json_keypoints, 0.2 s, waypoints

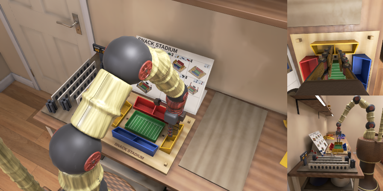R 500 -60 89, 0 0 -100, -100 -2 0, 15. Base. Camera -99 -283 1085, 55 34 -76, 51 -86 -1
{"arm": {"points": [499.3, -59.9, 208.7, 517.0, -59.9, 88.8, 482.0, -60.8, 88.7]}, "base": [0.0, 0.0, 0.000]}

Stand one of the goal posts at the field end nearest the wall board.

{"arm": {"points": [500.9, -56.9, 226.7, 521.8, -57.0, 106.7, 479.8, -58.0, 106.7]}, "base": [0.0, -0.1, 0.000]}
